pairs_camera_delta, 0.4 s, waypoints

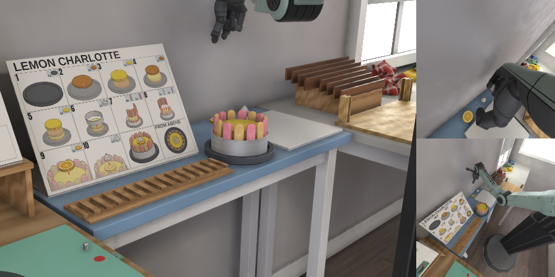R 34 -293 1590, -22 90 38, 35 -29 89, 39, tips 20 16 140, 20 96 141, 8 53 90, -14 48 80. Base. Camera 486, 2 -95 -32

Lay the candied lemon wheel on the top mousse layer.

position x=-2 y=+94 z=+32 grip=+1 thumb thumb_x=+0 thumb_y=+0 thumb_z=+0 index index_x=+0 index_y=+0 index_z=+0 middle middle_x=+0 middle_y=+0 middle_z=+0 ring ring_x=+0 ring_y=+0 ring_z=+0 | base forward=+0 left=+0 turn_left=+0.0
